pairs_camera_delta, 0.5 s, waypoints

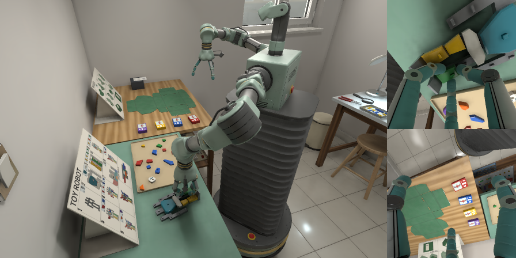R 79 -342 1357, 2 85 53, -55 45 -70, 142, tips 0 -82 147, 71 41 147, -71 41 147. L -33 262 931, 0 82 57, -85 30 -43, 24, tips 0 19 147, 18 -10 147, -17 -10 147. Base. Camera 748, -1 -84 -54

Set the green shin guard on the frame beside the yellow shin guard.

R: position x=+0 y=+0 z=+0 rotation rx=+0.0 ry=+0.0 rz=+0.1 | L: position x=+0 y=+1 z=+0 rotation rx=+0.3 ry=+0.5 rz=-0.4 grip=-15 thumb thumb_x=+0 thumb_y=-1 thumb_z=-1 index index_x=-4 index_y=+0 index_z=-2 middle middle_x=+4 middle_y=+1 middle_z=-2 | base forward=+0 left=+0 turn_left=+0.0
